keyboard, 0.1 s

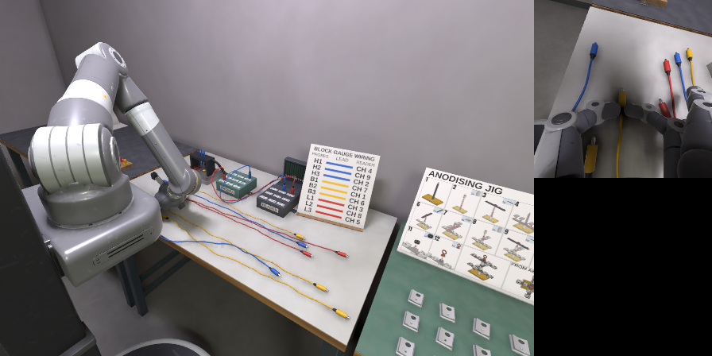R -400 654 921, -55 69 48, 53 -15 83, 5, tips 0 -17 158, 30 109 169, 0 12 160, -30 114 166. Camera 667, 2 49 87, 100 -4 0

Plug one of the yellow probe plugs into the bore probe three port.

> d6 r13 k1 l1 x5 index 0 -2 1 ring 0 -2 1
